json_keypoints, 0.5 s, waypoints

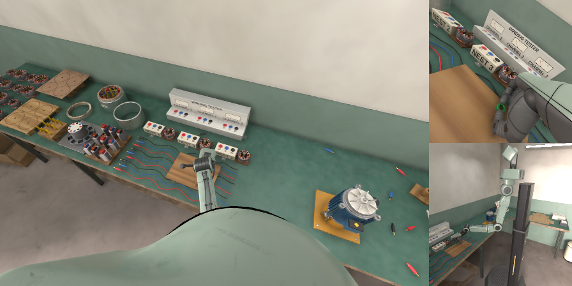R 565 242 5, 2 4 -100, 98 18 3, 7, tips 22 37 128, 24 73 130, 8 53 81, -13 49 73. Base. Head 19 54. Camera 98 24 923, 55 19 -81, 33 -94 0
{"arm": {"points": [562.3, 237.4, 124.7, 551.1, 239.9, 4.5, 577.9, 244.7, 5.2], "thumb": [22.4, 36.8, 127.9], "index": [23.9, 73.4, 130.1], "middle": [8.0, 52.8, 81.5], "ring": [-13.3, 48.5, 72.7]}, "base": [0.0, 0.0, 0.000], "head": [0.336, 0.950]}

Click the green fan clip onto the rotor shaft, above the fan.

{"arm": {"points": [561.5, 229.5, 143.3, 551.5, 231.9, 23.2, 575.2, 236.2, 23.7], "thumb": [22.3, 38.5, 127.0], "index": [24.0, 70.5, 129.2], "middle": [8.0, 52.8, 79.4], "ring": [-13.4, 50.2, 69.6]}, "head": [0.333, 0.950]}
